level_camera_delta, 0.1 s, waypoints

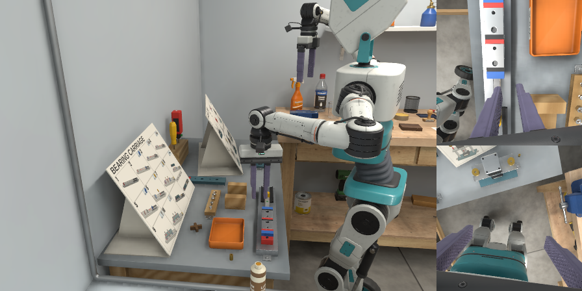R 365 237 1473, 0 100 0, 53 0 85, 128. L 126 539 1003, 0 100 1, -100 0 -1, 26. Base. Camera 623, -1 34 94, 100 2 0

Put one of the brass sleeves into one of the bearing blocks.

R499499500 L488499474499494501500
